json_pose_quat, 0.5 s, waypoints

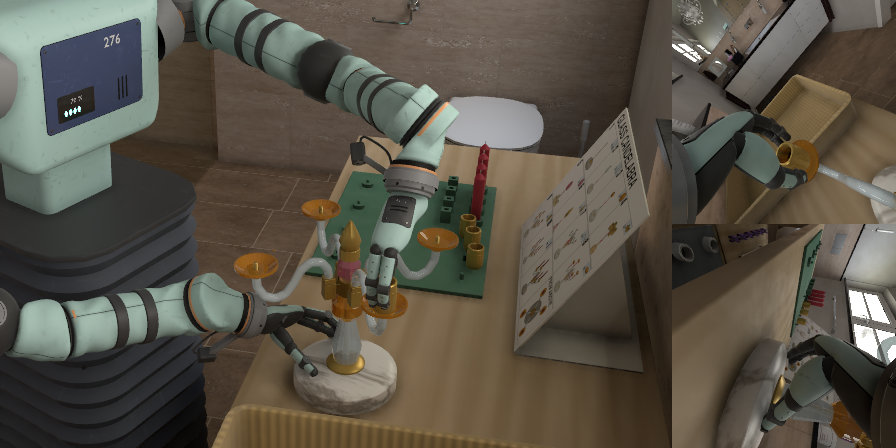R 468 34 36, 80 14 -59, -12 99 8, 79, tips 2 -5 103, 13 88 104, 3 85 105. L 606 -44 246, -3 2 -100, -31 95 3, 44, tips 13 -11 105, 20 -68 106, 6 -68 106. Base. Camera 1036 -834 818, -47 74 -48, 84 55 2
{"right": {"position": [0.468, 0.034, 0.036], "rotation": [0.451, -0.034, 0.890, 0.061], "gripper": 0.079, "thumb": [0.002, -0.005, 0.103], "index": [0.013, 0.088, 0.104], "middle": [0.003, 0.085, 0.105]}, "left": {"position": [0.606, -0.044, 0.246], "rotation": [0.012, 0.159, -0.987, -0.011], "gripper": 0.044, "thumb": [0.013, -0.011, 0.105], "index": [0.020, -0.068, 0.106], "middle": [0.006, -0.068, 0.106]}, "base": [0.000, 0.000, 0.000]}

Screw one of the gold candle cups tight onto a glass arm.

{"right": {"position": [0.469, 0.033, 0.029], "rotation": [0.448, -0.032, 0.892, 0.054], "gripper": 0.078, "thumb": [0.013, -0.006, 0.105], "index": [0.018, 0.085, 0.105], "middle": [0.003, 0.084, 0.105]}, "left": {"position": [0.607, -0.043, 0.245], "rotation": [0.009, 0.612, -0.791, -0.017], "gripper": 0.045}}
